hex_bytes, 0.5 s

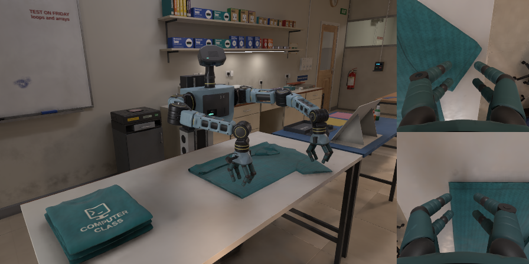R 170 499 1001, 0 100 0, -65 0 76, 37, tips 18 -27 131, 19 27 131, -19 26 131, -19 -26 131. L 598 501 1211, 7 99 -9, 62 -12 -78, 38, tips 18 27 131, 19 -27 131, -19 -27 131, -19 27 131. Base. Camera 1346, -1 27 96, 100 3 0

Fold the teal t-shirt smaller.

8087F0968800800800AA08008008008008008008008008008008008008A473893C8B77FC7D7A618008008008007EB800800800800800800800800800800
